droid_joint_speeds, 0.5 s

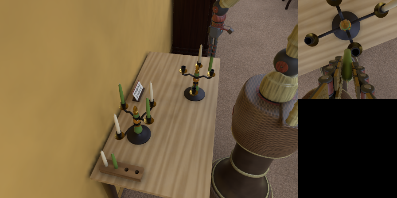R joints 34 -5 33 111 0 41 -20, 388 -240 390, 0 0 -100, -25 -97 0, 16. Torso joints 422. Base. Camera 301 1000 1177, 28 -66 -70, -94 -35 -5

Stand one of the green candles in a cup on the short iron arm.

[0.07, 0.04, -0.05, 0.03, 0.00, -0.02, -0.07, 0.91, 0.000, 0.000, 0.000, 0.000]
